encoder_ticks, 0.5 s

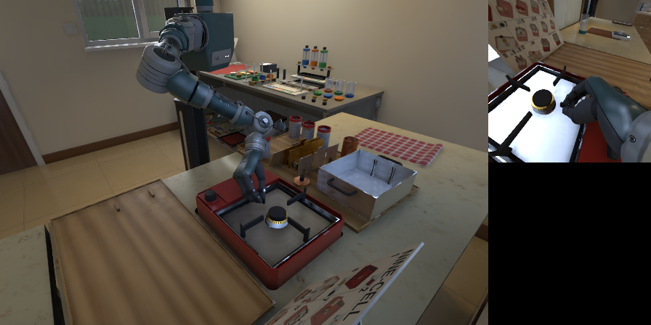R joints 74 58 -110 94 32 -83 170, 550 -423 825, 49 -16 -86, -23 -97 5, 0, tips 16 39 124, 22 54 125, 6 52 125, -10 43 55, -22 42 51. Torso joints 714. Base. Camera 831 -929 1277, -47 72 -50, 84 54 -2
2892,2711,801,3115,2415,1101,3980,0,16,39,124,22,54,125,6,52,125,-10,43,55,-22,42,51,714,0,0,2048

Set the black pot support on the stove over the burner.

2892,2709,803,3110,2417,1103,3977,4,16,36,125,22,57,125,7,55,125,-10,42,56,-22,42,51,714,0,0,2048
